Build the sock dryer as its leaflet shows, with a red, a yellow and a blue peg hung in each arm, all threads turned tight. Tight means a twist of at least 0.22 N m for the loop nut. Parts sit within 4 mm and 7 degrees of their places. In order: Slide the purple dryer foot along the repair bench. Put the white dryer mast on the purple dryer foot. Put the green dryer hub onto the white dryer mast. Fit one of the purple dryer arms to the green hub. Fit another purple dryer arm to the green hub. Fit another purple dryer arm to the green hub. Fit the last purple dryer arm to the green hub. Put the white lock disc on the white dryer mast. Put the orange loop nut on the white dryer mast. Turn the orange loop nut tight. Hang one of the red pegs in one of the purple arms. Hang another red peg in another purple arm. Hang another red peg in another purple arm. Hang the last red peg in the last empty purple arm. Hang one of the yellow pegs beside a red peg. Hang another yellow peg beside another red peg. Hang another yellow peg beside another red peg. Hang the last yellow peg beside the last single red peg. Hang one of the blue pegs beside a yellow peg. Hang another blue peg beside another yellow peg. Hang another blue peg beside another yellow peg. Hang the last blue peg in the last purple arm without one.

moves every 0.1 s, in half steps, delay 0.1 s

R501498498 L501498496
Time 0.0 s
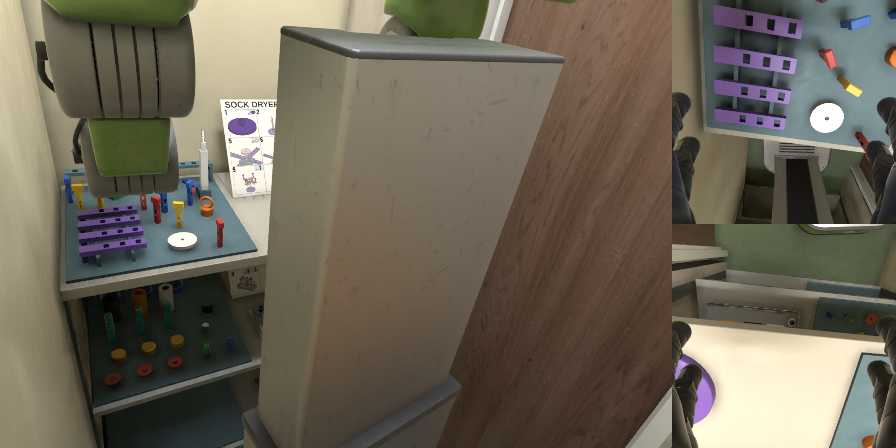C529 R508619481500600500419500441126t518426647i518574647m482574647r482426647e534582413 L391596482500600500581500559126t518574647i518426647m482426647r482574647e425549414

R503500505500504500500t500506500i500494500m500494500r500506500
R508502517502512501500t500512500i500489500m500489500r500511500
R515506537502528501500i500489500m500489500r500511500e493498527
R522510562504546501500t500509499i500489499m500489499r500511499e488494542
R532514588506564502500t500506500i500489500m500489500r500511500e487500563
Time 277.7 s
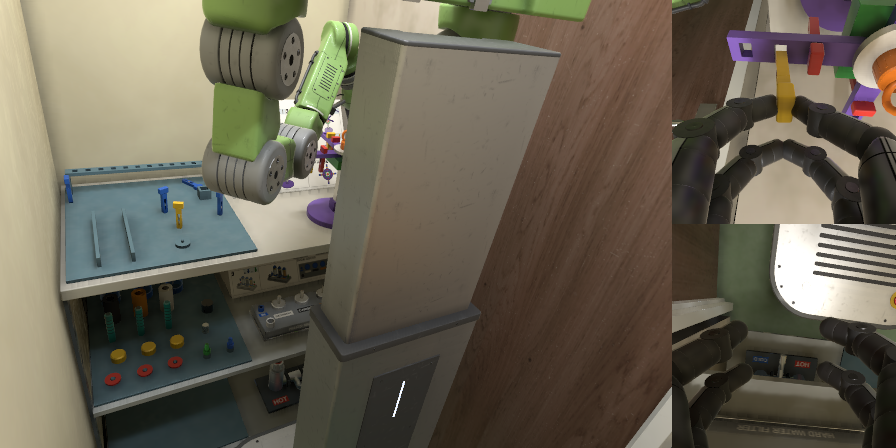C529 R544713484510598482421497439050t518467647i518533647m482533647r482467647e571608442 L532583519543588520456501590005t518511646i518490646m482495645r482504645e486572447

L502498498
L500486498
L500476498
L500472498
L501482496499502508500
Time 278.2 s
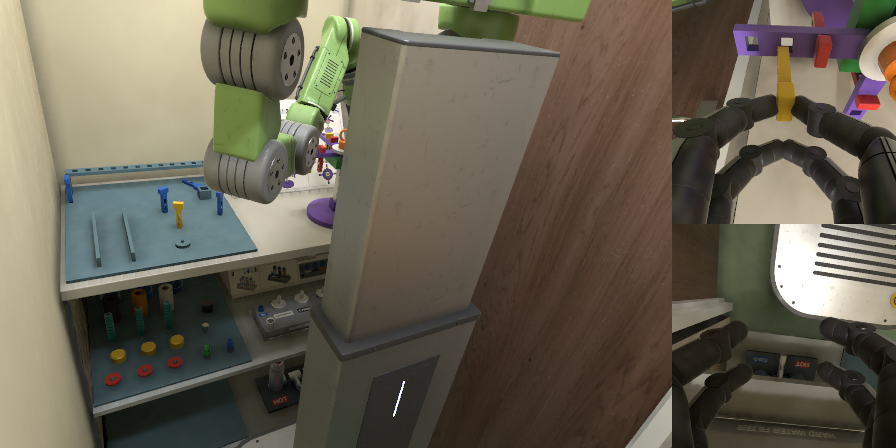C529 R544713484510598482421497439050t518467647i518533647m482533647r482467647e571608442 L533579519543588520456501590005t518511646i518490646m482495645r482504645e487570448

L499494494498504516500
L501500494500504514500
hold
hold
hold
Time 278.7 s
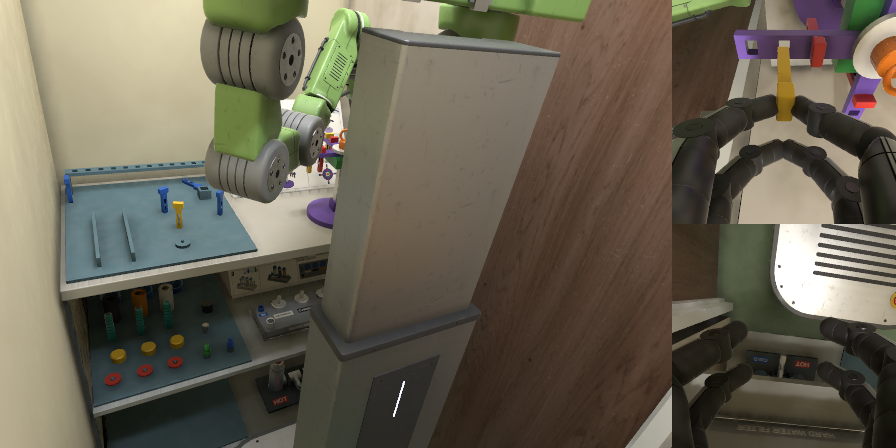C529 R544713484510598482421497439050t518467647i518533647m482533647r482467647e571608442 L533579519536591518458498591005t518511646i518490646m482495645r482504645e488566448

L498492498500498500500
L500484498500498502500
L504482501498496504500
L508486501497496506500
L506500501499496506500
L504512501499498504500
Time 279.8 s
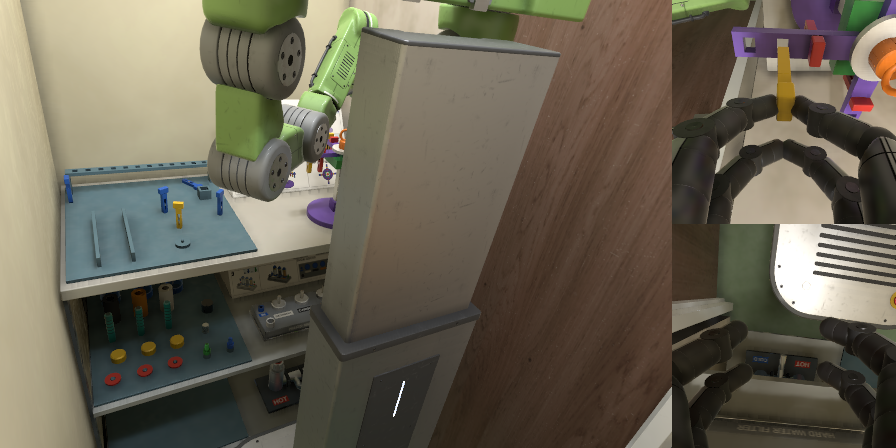C529 R544713484510598482421497439050t518467647i518533647m482533647r482467647e571608442 L534580520531593518455498589005t518511646i518490646m482495645r482504645e491564449

L501508496
L500518498500498500500t501473484i499537477
L500520498
L500516498
L499516496
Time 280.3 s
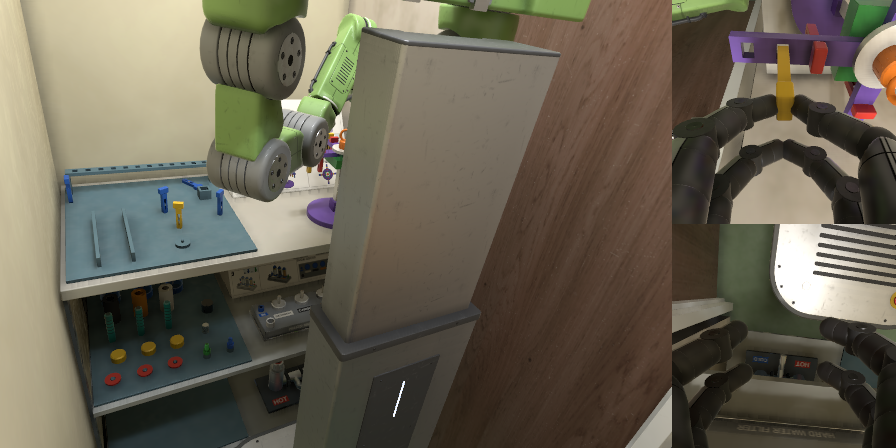C529 R544713484510598482421497439050t518467647i518533647m482533647r482467647e571608442 L534584520531593518454498589005t519511646i518489646m482495645r482504645e490567449

L499516496
hold
hold
hold
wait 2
L500516498
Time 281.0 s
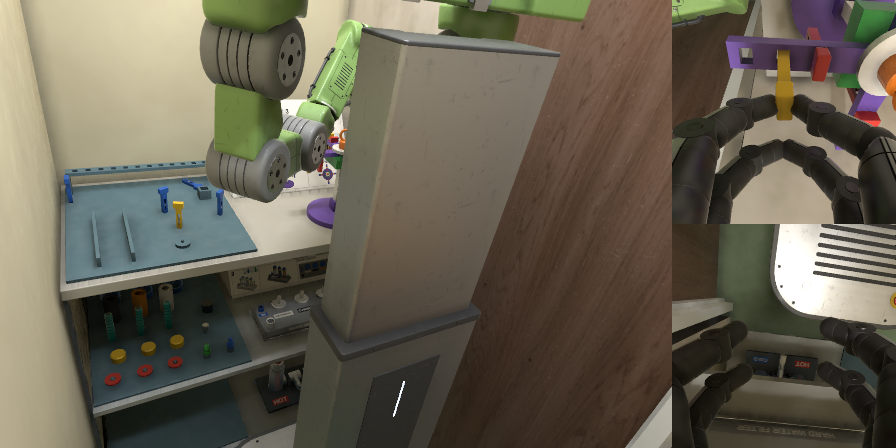C529 R544713484510598482421497439050t518467647i518533647m482533647r482467647e571608442 L534586520531593518454498589005t519510646i518489646m482495645r482504645e490569448

L500532498
L501546496
L501548496500500500500
L500540498
L500524498
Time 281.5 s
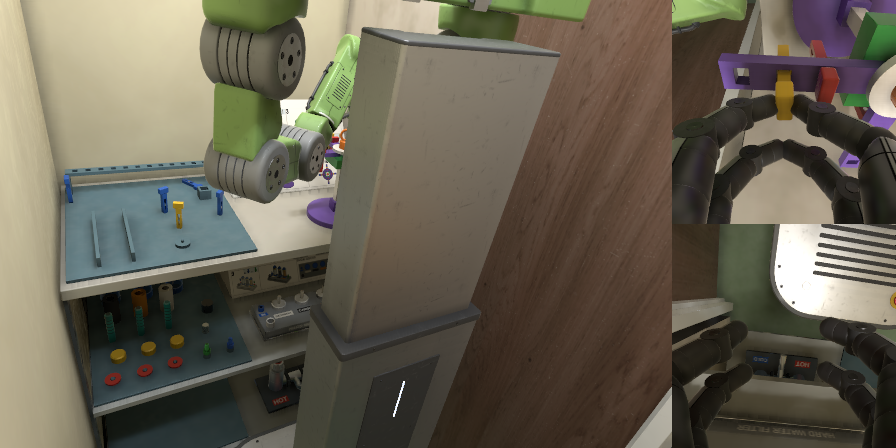C529 R544713484510598482421497439050t518467647i518533647m482533647r482467647e571608442 L534596520531593518454498589005t519510646i518489646m482495645r482504645e490575446

L498510498
L499504496
hold
hold
hold
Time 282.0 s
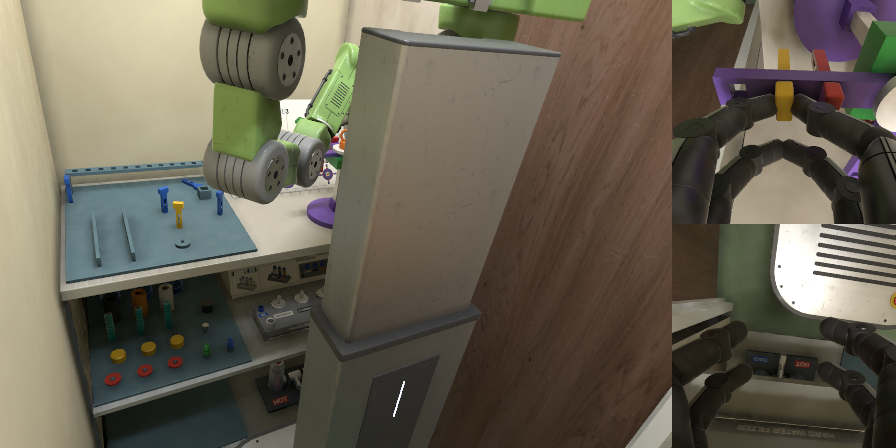C529 R544713484510598482421497439050t518467647i518533647m482533647r482467647e571608442 L534597520531593518454498589005t519510646i518489646m482495645r482504645e489576446

Lt499482491i500526487m500523487r500477487
Lt500496499i500507498m500506498r500494498
Lt500501500i500499500m500499500r500501500
Lt501502500m500499500r500501500
Lt500502499i500499499m500499499r500501499
Lt500502499i500499499m500498499r500502499
Lt500504500i500497500m500497500r500503500
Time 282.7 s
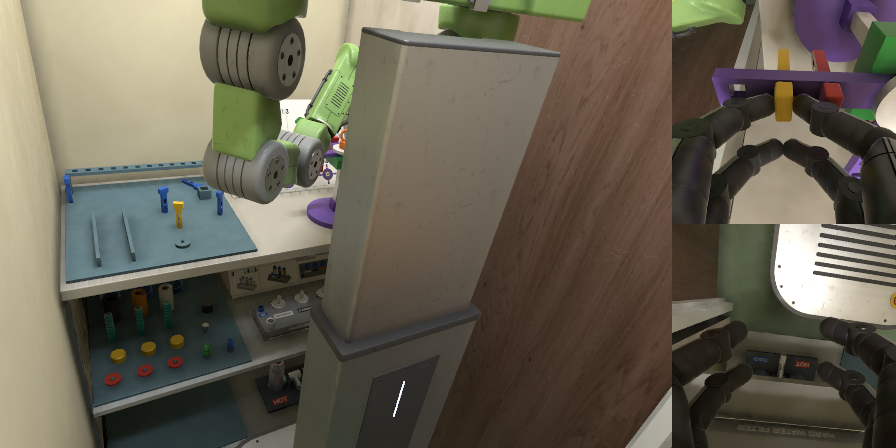C529 R544713484510598482421497439050t518467647i518533647m482533647r482467647e571608442 L534598520531593518454498589011t519513646i518487646m482492645r482507646e489576446

Lt500503500i500496500m500497500r500503500
Li500496501r500502500
Li500496501
L500494498
L500478498t500502501i500497501
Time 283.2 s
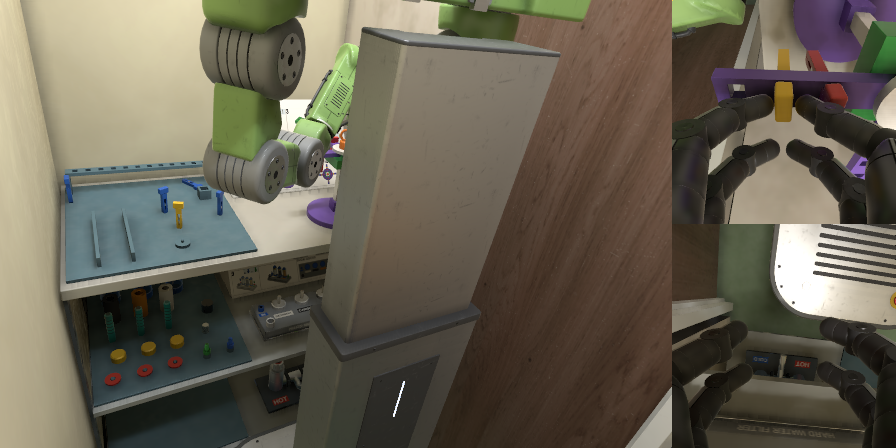C529 R544713484510598482421497439050t518467647i518533647m482533647r482467647e571608442 L534598520531593518454498589015t519515645i518484646m482489645r482510645e489576446

L500464498t500501501i500499501m500499500r500502500
L498466498t500500501i500501500m500496501r500505501
L498478498r500505501
Lm500496501r500505501
Lm500497501
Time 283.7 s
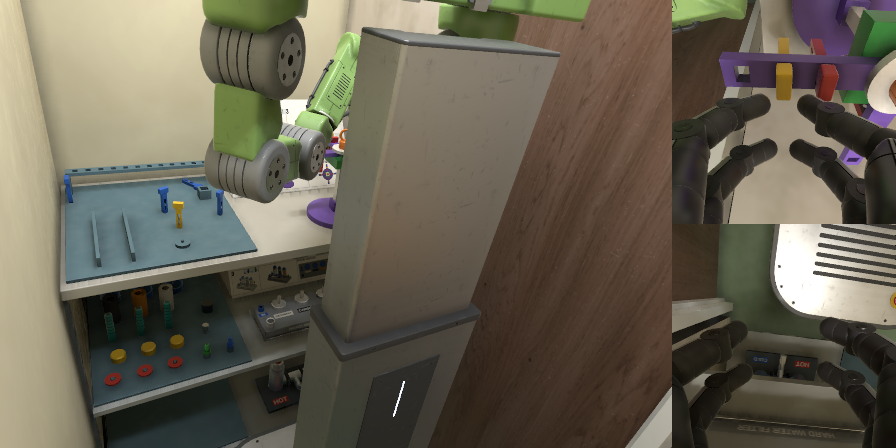C529 R544713484510598482421497439050t518467647i518533647m482533647r482467647e571608442 L534591520531593518454498589018t519516647i518483647m482486646r482514646e490572447

Lt499500500
hold
L497496496t500504500i500497500m500495500r500504500
L487492494500496500500t500510500i500491500m500490500r500510500
L471490490500490502500t500512500i500488500m500487500r500512500
L445496487498482502500m500490500e479498477
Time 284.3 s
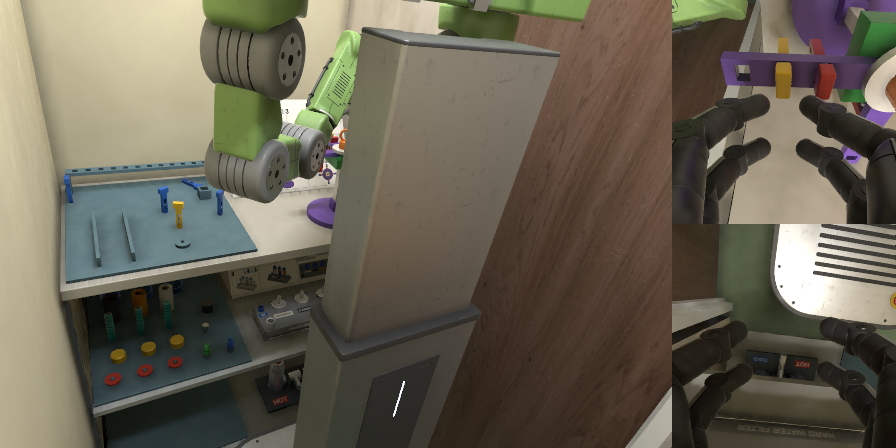C529 R544713484510598482421497439050t518467647i518533647m482533647r482467647e571608442 L532590520531593519452498588028t519522647i518479647m482479646r482521646e489572446

L420506482498476504500e468504466
L396516476498470504500e463514457
L381524472495464505500e460520452
L375528472493460505500e462518453
L372528473493460505500e465516455
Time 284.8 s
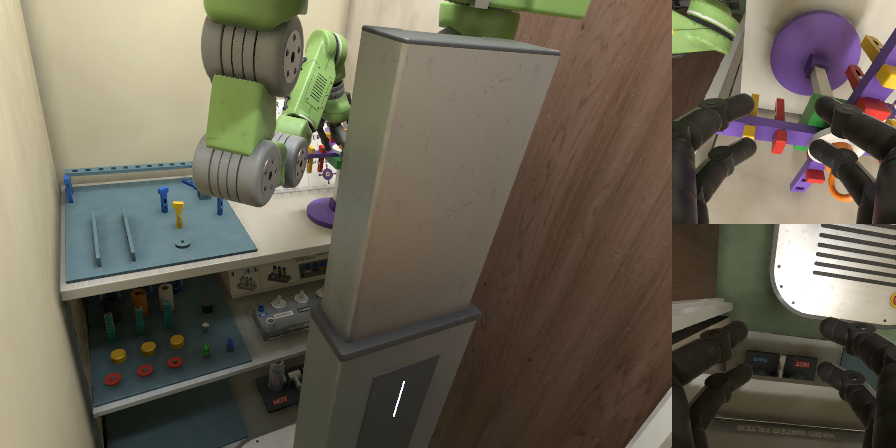C529 R544713484510598482421497439050t518467647i518533647m482533647r482467647e570607442 L508594515523595523431499572042t518529647i518471647m482471646r482528646e479576435

L372528473493460505500e471514460
L372528473493460505500e474512464
L372528475493460505500e478510471
L372528475494460503500e481508477
L372528475494460503500e482506484
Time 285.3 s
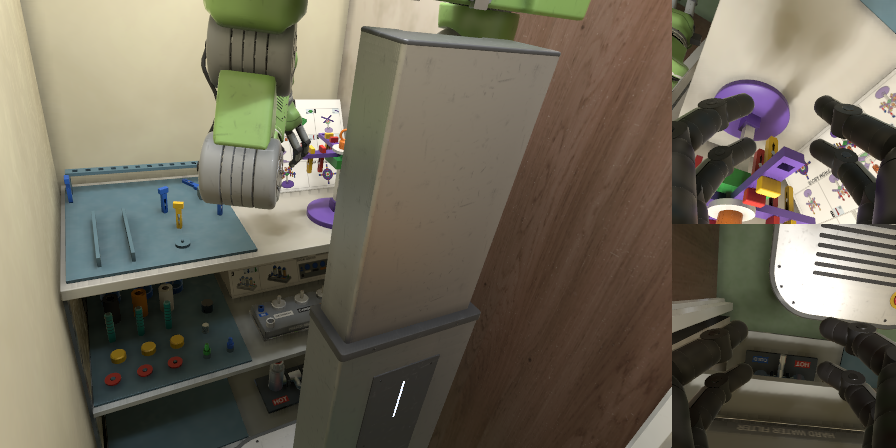C529 R544713484510598482421497439050t518467647i518533647m482533647r482467647e570607442 L477600510513596525412500547042t518529647i518471647m482471646r482529646e473579428

L372530473494460503500e481506491
L370528473494460503500e480506497
L370528475494460503500e477506505
L370532475494460503500
L376540476494462503500
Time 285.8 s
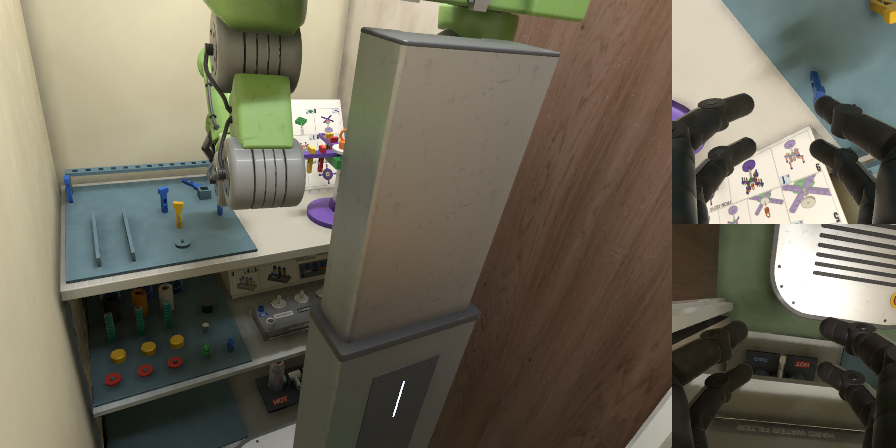C529 R544713484510598482421497439050t518467647i518533647m482533647r482467647e571608442 L440609503503598522400501509042t518529647i518471647m482471646r482529646e466581426

L390552478494466501500
L410562480496472501500
L435566486498478502500
L461558491498486502500
L482540496
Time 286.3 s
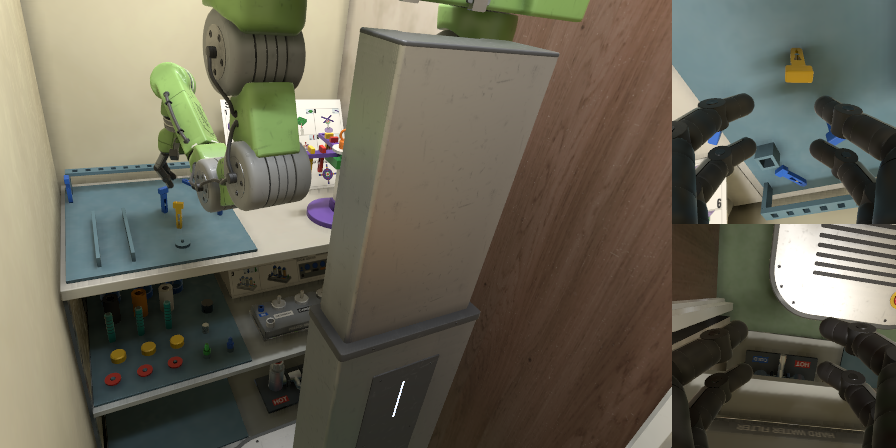C529 R544713484510598482421497439050t518467647i518533647m482533647r482467647e571608442 L416624498498598517401501484042t518529647i518471647m482471646r482529646e461587428

L496522498
L502510498
hold
hold
hold
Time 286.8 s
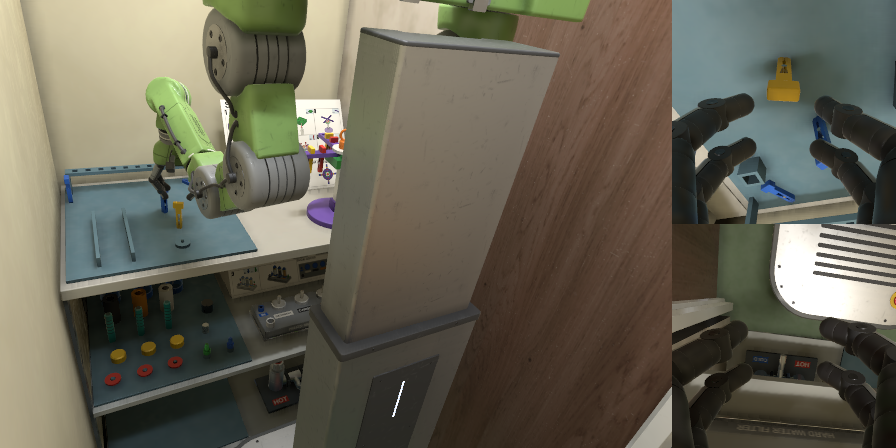C529 R544713484510598482421497439050t518467647i518533647m482533647r482467647e571608441 L415628498497599517402500483042t518529647i518471647m482471646r482529646e461588428

hold
hold
L502498500
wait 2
L502514498500504500500
L502528498500506500500
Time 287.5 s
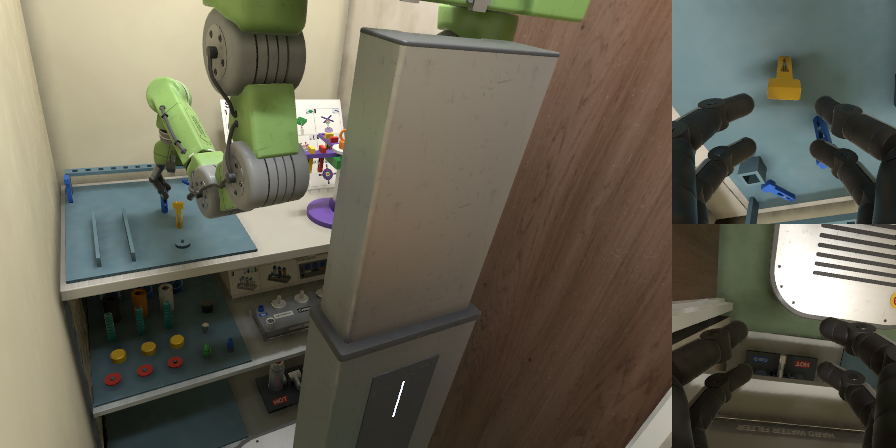C529 R544713484510598482421497439050t518467647i518533647m482533647r482467647e571608442 L415629498497599517401500484042t518529647i518471647m482471646r482529646e461588428

L502528498
L500518498502502500500
L500508498
hold
hold
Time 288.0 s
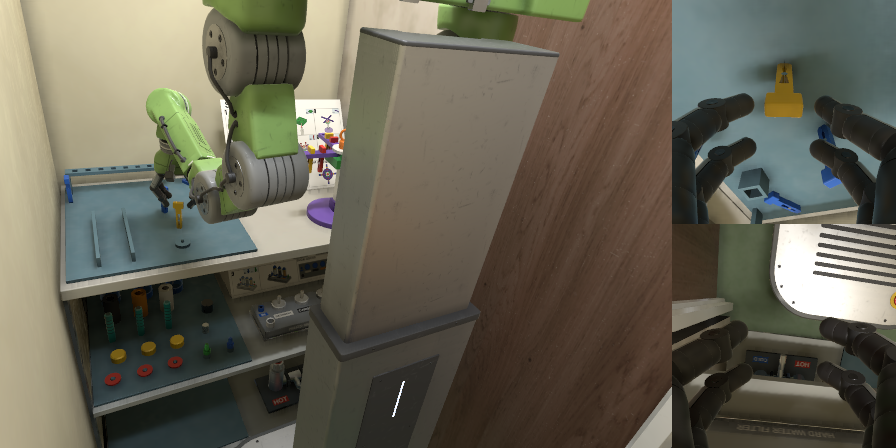C529 R544713484510598482421497439050t518467647i518533647m482533647r482467647e571608442 L415634498498598517401500486042t518529647i518471647m482471646r482529646e461590427

hold
Lt500494500i500506500m500505500r500495500
Lt500489500i500511500m500511500r500489500
Lt500488500i500512500m500512500r500489500
Lt500488500i500512500m500512500r500489500
Lt500498499i500504499m500503499r500497499
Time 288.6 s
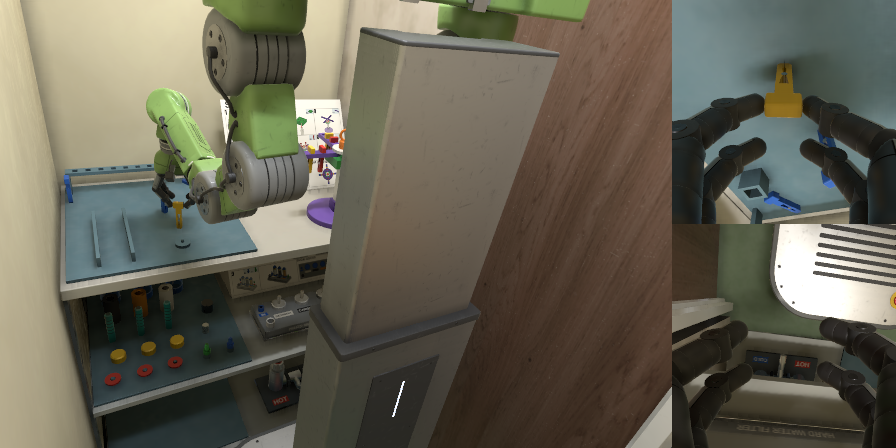C529 R544713484510598482421497439050t518467647i518533647m482533647r482467647e571608442 L415634498498598518401500486023t518518647i518480647m482482647r482518646e461590427

Lt500489495i500519492m500515494r500485494
Lt500479489i500533482m500526485r500473485
Lt500473486i500538478m500532481r500468481
L502492498t500473486m500522486r500478486
L502484498t500471485i500539478m500523486r500477486
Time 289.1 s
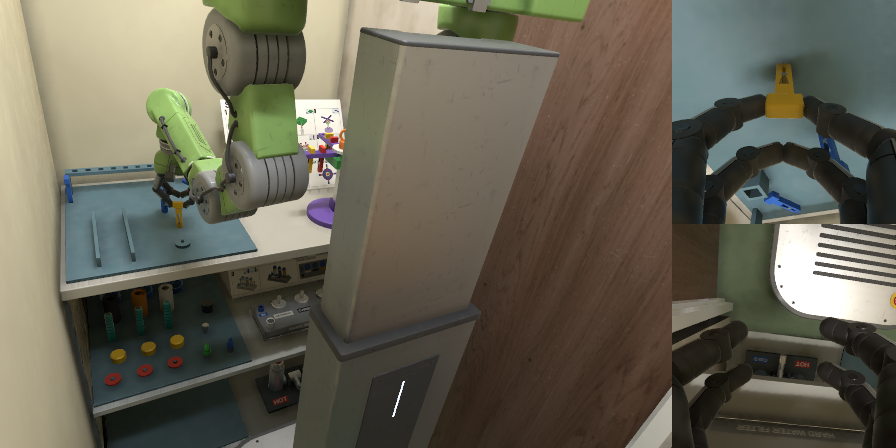C529 R544713484510598482421497439050t518467647i518533647m482533647r482467647e571608442 L415633498498598518401500486020t518517646i518482646m482495641r482505640e461590427

L509466507500504500500m500523487r500477487
L520442519498508500500
L536414537500514500500
L553392555500520500500
L570378568500526500500
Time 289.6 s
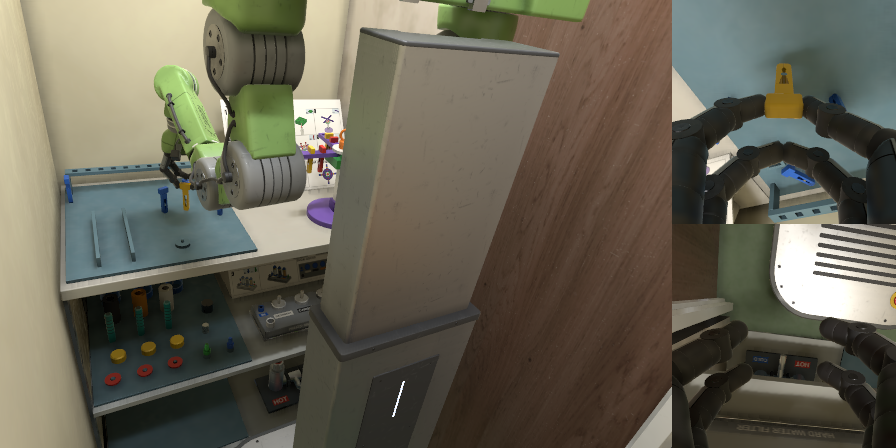C529 R544713484510598482421497439050t518467647i518533647m482533647r482467647e571608442 L422616506499598518400500495019t518517646i518482646m482495641r482505641e460582433

L585370576500532500500
L593372577500534500500
L599378575500534498500
L602398570500534498500
L605418564502534498500
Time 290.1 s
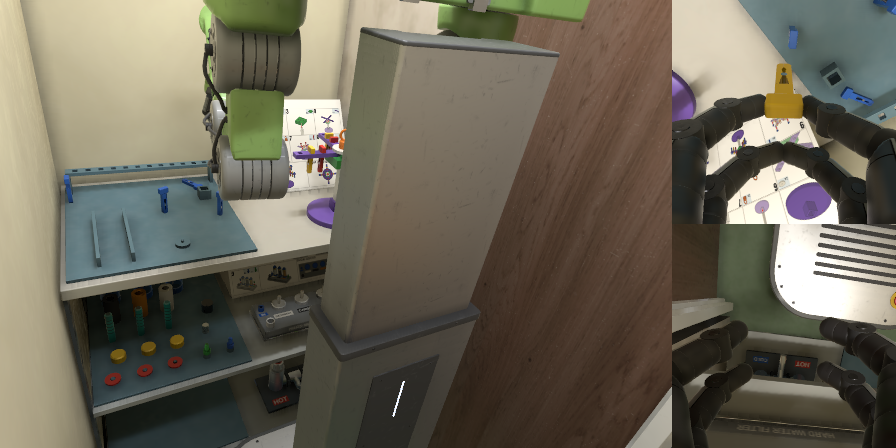C529 R544713484510598482421497439050t518467647i518533647m482533647r482467647e571608442 L446585526504599517403500525019t518517646i518482646m482495641r482505641e463560450

L609438560502534498500
L612456557502532498500e536456549
Re498496504 L616466553502532498500e541456544
Re498500502 L619472548502534498500e544454538
L621474544502534498500e547460542
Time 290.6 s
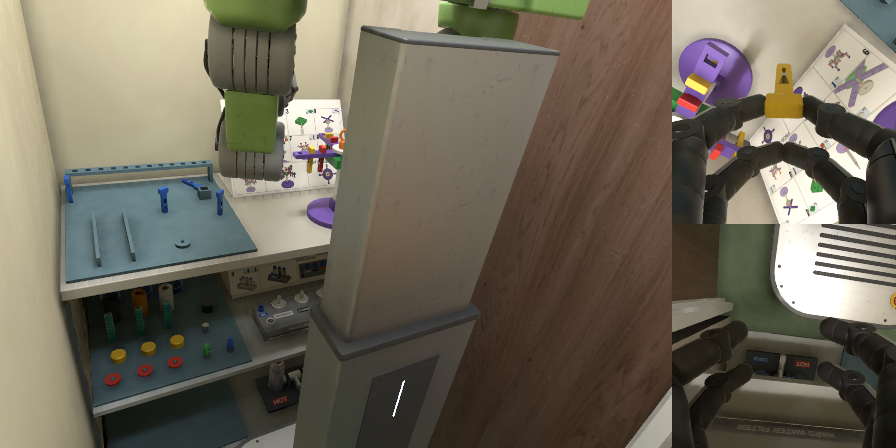C529 R544713484510598482421497439050t518467647i518533647m482533647r482467647e571607442 L476573540509599514415500553019t518517646i518482646m482495641r482505641e473546462

Re500500502 L626472540502532498500e551464543
L628474537502532498500
L631476533502534498500
L635482530504534499500
L640496524504532499500
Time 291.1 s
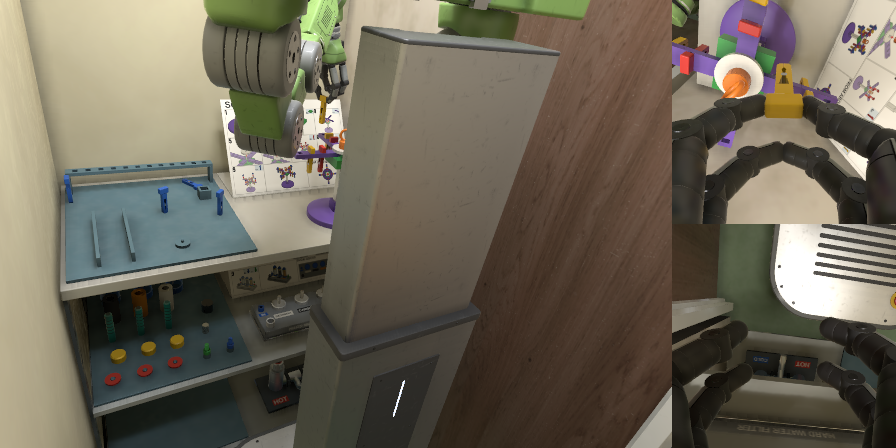C529 R544713484510598482421497439050t518467647i518533647m482533647r482467647e571607442 L511567550513599511435500576019t518517646i518482646m482495641r482505641e488536474

L639516520502532498500
L631536515502530498500
L612550510502526496500
L586552505504518497500
L552544503504512497500
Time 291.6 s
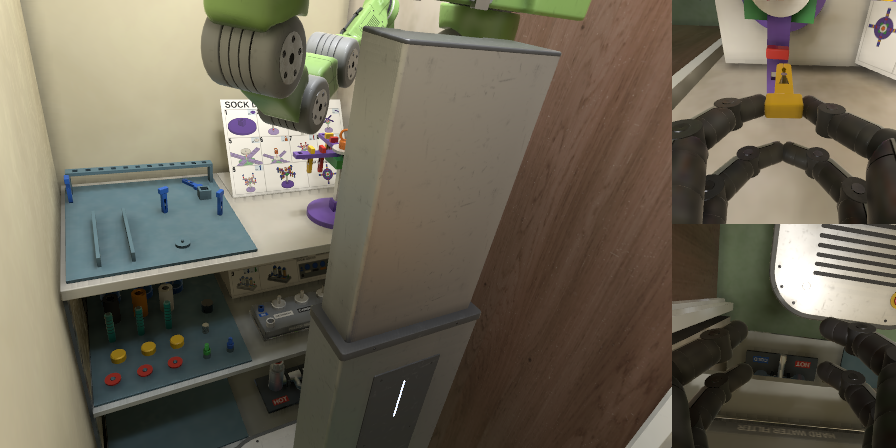C529 R544713484510598482421497439050t518467647i518533647m482533647r482467647e571607442 L542575554516598507455501589019t518517646i518482646m482495641r482505641e504535480

L524534499
L506520499
hold
hold
L498500498
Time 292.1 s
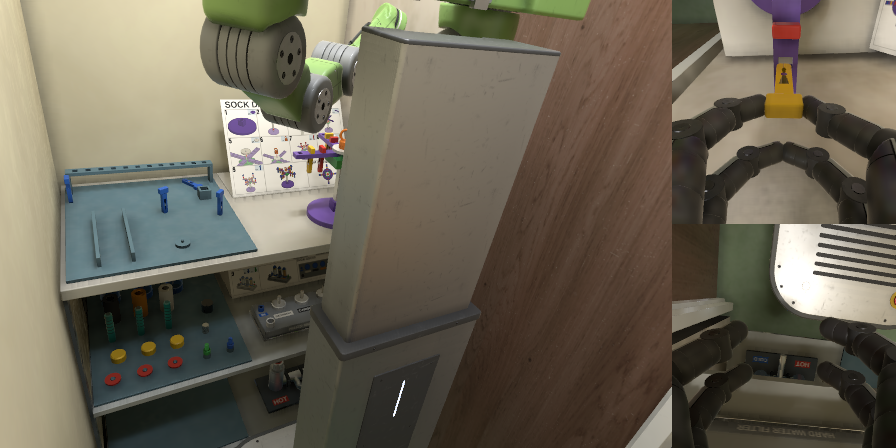C529 R544713484510598482421497439050t518467647i518533647m482533647r482467647e571607442 L546580554517598508458500591019t518517646i518482646m482495642r482505641e505538480

hold
hold
hold
L497498496
hold
L497498496
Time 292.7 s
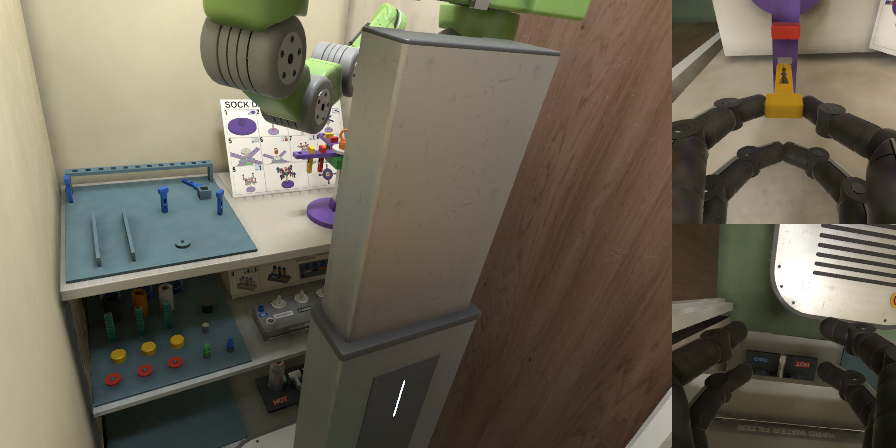C529 R544713484510598482421497439050t518467647i518533647m482533647r482467647e571607442 L546580554517598508458500591019t518517646i518482646m482495642r482505641e505538480

hold
hold
L498508498500498500500
L496514498502496498500
L496518498
L498516498
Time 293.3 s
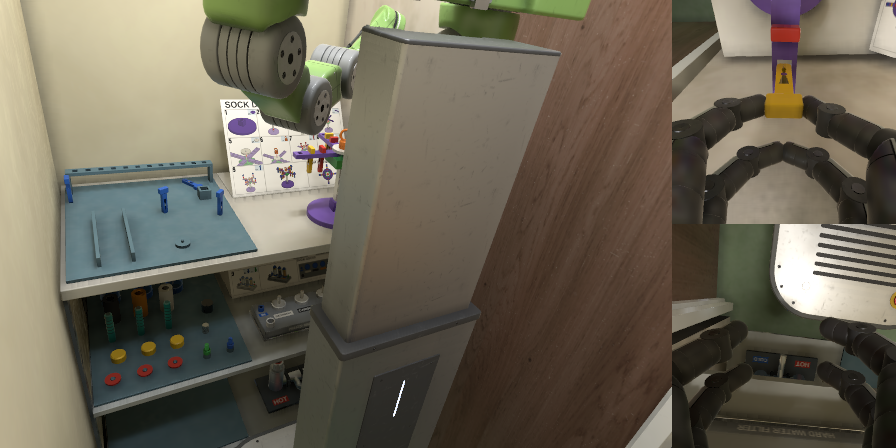C529 R544713484510598482421497439050t518467647i518533647m482533647r482467647e571607442 L545583554518598509456499590019t518517646i518482646m482495641r482505641e505541480

L499516496
L499516496
hold
hold
hold
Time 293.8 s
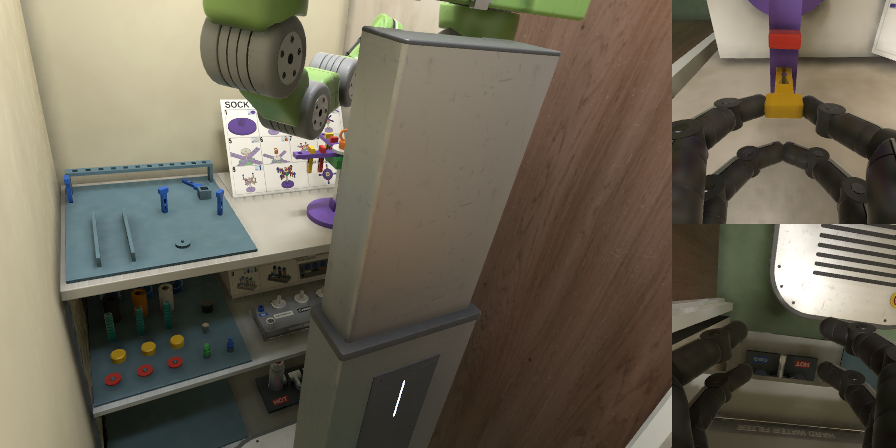C529 R544713484510598482421497439050t518467647i518533647m482533647r482467647e571607442 L545586554518598509456499590019t518517646i518482646m482495642r482505641e505543479

hold
hold
L500516498
L500534498
L501548496
L501548496
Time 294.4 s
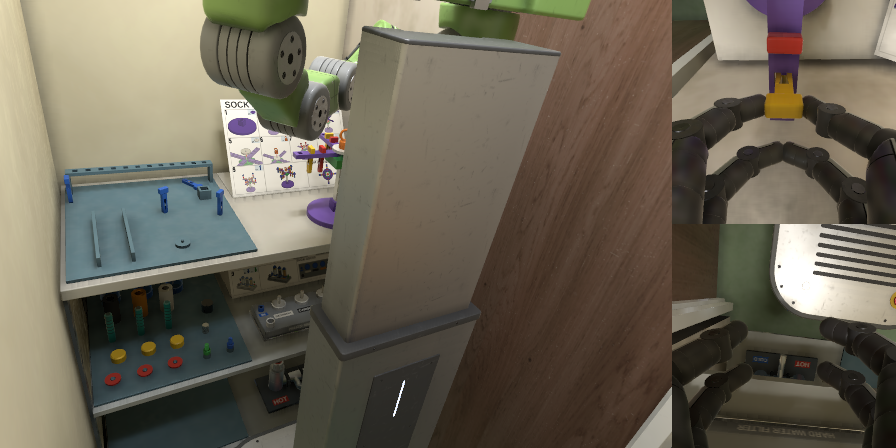C529 R544713484510598482421497439050t518467647i518533647m482533647r482467647e571607442 L546592554518598509456500590019t518517646i518482646m482495641r482505641e504547479

L501538496
L499526496
hold
L498502498
hold
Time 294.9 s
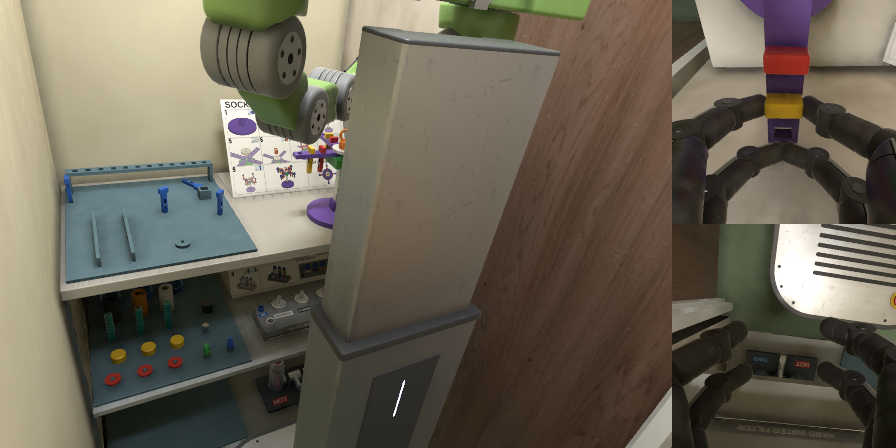C529 R544713484510598482421497439050t518467647i518533647m482533647r482467647e571607442 L546599554518598509456499590019t518517646i518482646m482495642r482505641e504551478

hold
Lt500478490i500530486m500518490r500482490
Lt500492497i500511496m500507497r500494497
Lt500501500i500500501m500499500r500501500
Lt500501500i500499500m500499500
Lt500502500i500499500m500498500r500501500
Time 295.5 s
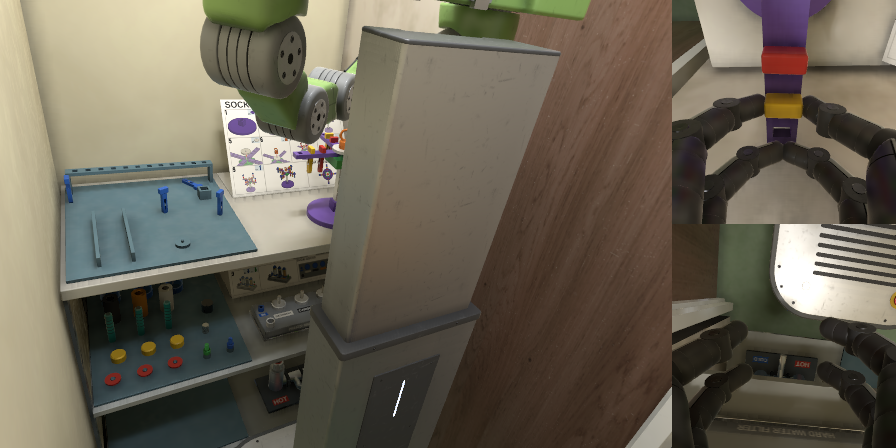C529 R544713484510598482421497439050t518467647i518533647m482533647r482467647e571607442 L546599554518598509456499590023t518519646i518480647m482493642r482506642e504550478

Lt500502500i500498500m500498500r500502500
Lt500505500i500495499m500492501r500508501
Lt500511500i500489500m500483503r500518503
Lt500509500i500491500m500482504r500519504
Lt500505500i500495500m500485503r500515503
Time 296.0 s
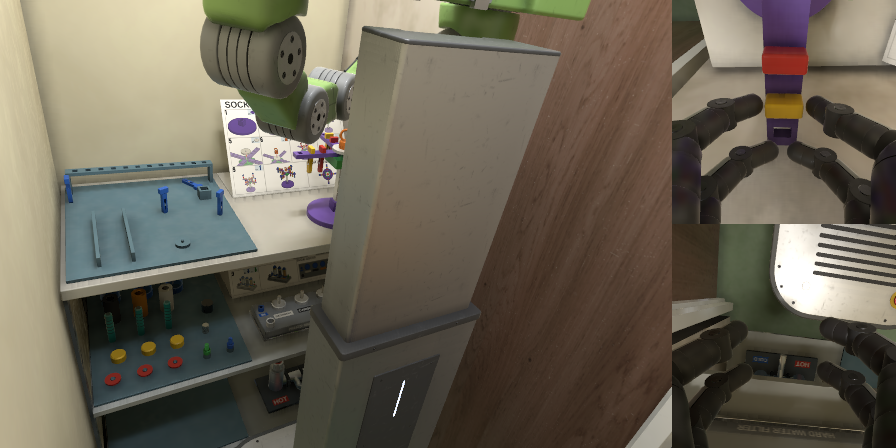C529 R544713484510598482421497439050t518467647i518533647m482533647r482467647e571607442 L546599554518598509456499590038t518527647i518473646m482482644r482517644e504551478

Lt500501500r500509502
hold
Lm500498500
L499490496
L497478496m500499500r500501500
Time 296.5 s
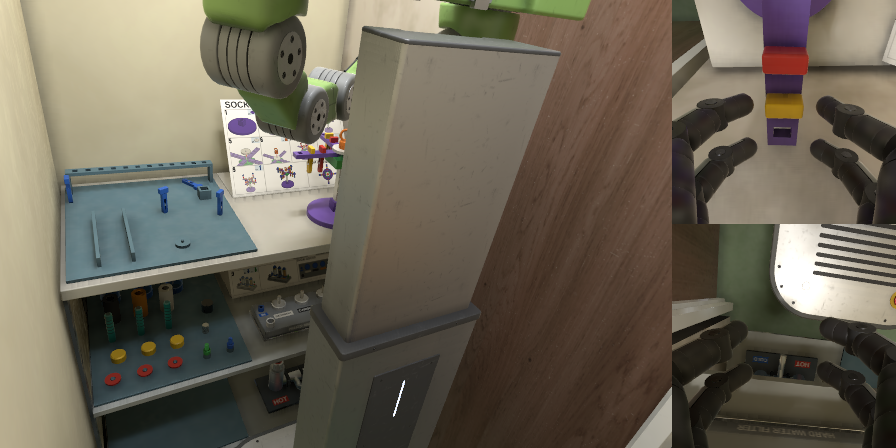C529 R544713484510598482421497439050t518467647i518533647m482533647r482467647e571607442 L546599554518598509456499590044t518530647i518470646m482471646r482529647e504550478

L487462492500496500500
L473446488500488500500
L448432479500478500500
L425424472498470500500
L402430465498460500500
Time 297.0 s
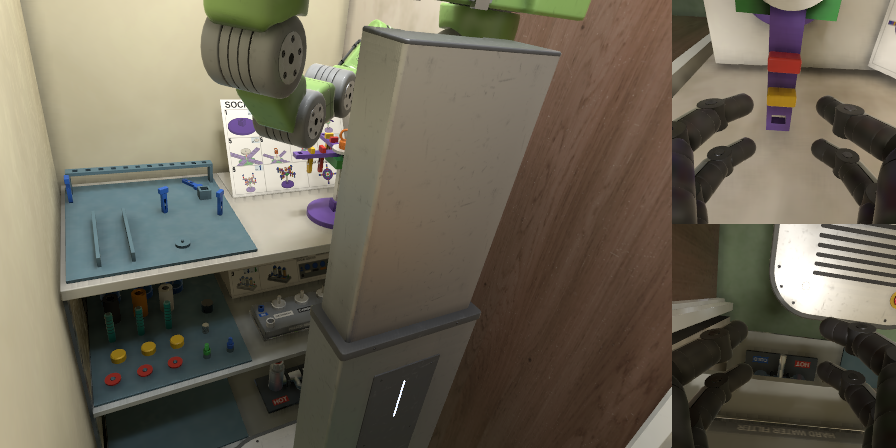C529 R544713484510598482421496439050t518467647i518533647m482533647r482467647e571607442 L540588553517598511449499586044t518530647i518470646m482471646r482530647e502549477

L384440459498452502500
Re500502500 L375462456498448502500e445496455
Re500504500 L375480456496448501500e444492448
L375502456496448501500e446502449
L376516458496448501500e450514451
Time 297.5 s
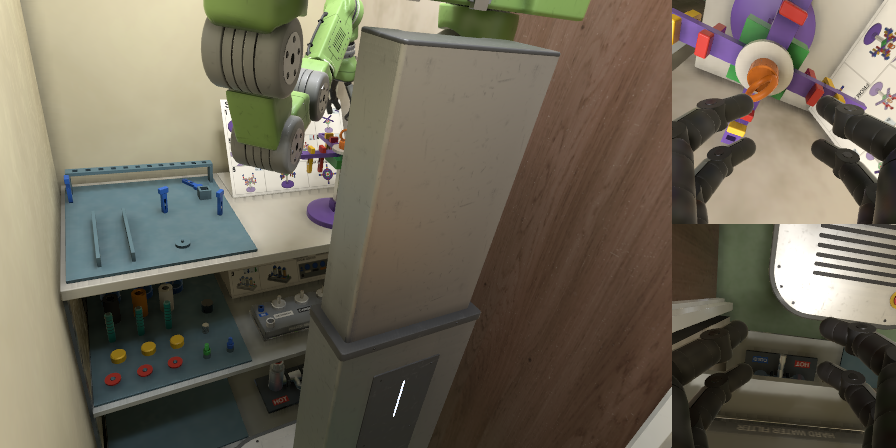C529 R544713484510598482421496439050t518467647i518533647m482533647r482467647e571608442 L507575542511598518416500554044t518530647i518470646m482471646r482530647e485550463

L376524458496448501500
L374526458498446504500
L375528456498446502500
L375528456496448501500
L373526455496448501500
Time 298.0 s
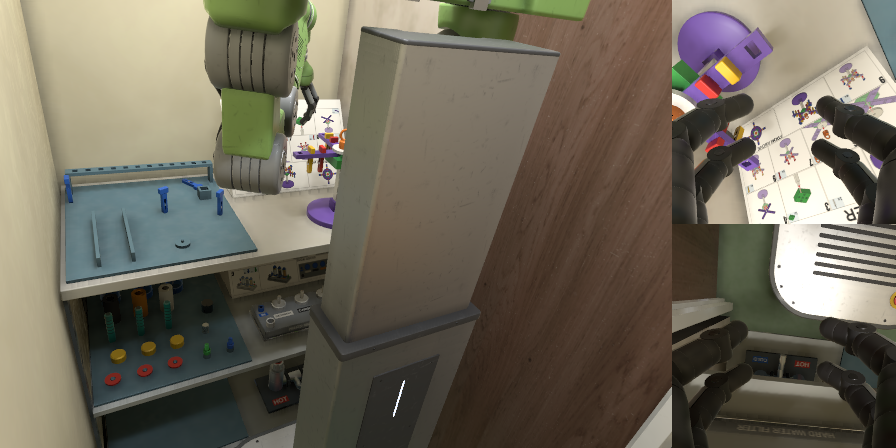C529 R544713484510598482421496439050t518467647i518533647m482533647r482467647e571607442 L475581532502598520400501509044t518530647i518470646m482471646r482530647e473558451

L374526458498446502500
L374532458498446502500
L374540458498446502500
L374554458498448502500
L374570458498448502500e466540480
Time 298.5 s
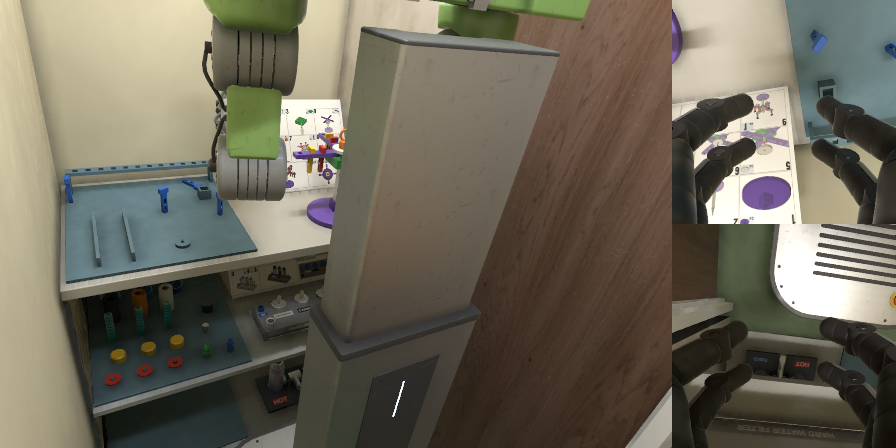C529 R544713484510598482421497439050t518467647i518533647m482533647r482467647e571607442 L442590521494598517407501463044t518530647i518470646m482471646r482530647e463567445

Re500502500 L376586458498448502500e466550482
Re500500498 L380598458500448500500e468558486
L392604462500454500500
L409602468500462502500
L436586478500472502500
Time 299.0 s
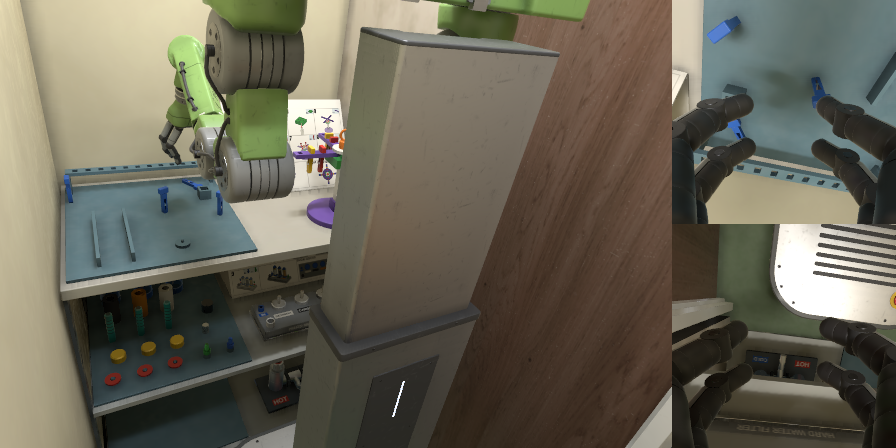C529 R544713484510598482421497439050t518467647i518533647m482533647r482467647e571608442 L411614511488599511432501427044t518530647i518470646m482471646r482530647e455580442

L460568485502482502500
L481544491502490502500
L495526495
L500510498
hold
